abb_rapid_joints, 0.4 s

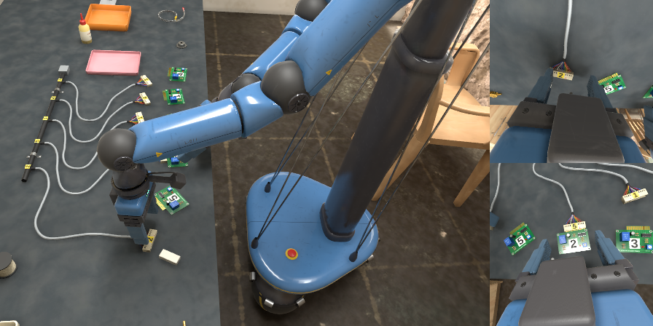R joints -54 12 70 -37 -53 58, 484 157 49, 69 14 -71, 19 -98 0, 88. L joints 19 29 54 -3 -89 -27, 545 393 37, -12 2 -99, -14 -99 0, 68. Torso joints 769. Camera 427 864 755, -11 -67 -73, -99 5 10
T_ROB_R: MoveAbsJ [-53.9,12.3,70.1,-37.2,-52.5,58.1], vmax, fine, tool0;
T_ROB_R: g_MoveTo 87.8;
T_ROB_L: MoveAbsJ [19.4,29.4,53.7,-3.2,-89.0,-27.0], vmax, fine, tool0;
T_ROB_L: g_MoveTo 68.4;
Set_torso [768.6];

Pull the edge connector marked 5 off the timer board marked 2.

T_ROB_L: MoveAbsJ [11.3,24.8,61.8,-1.6,-93.4,-12.7], vmax, fine, tool0;
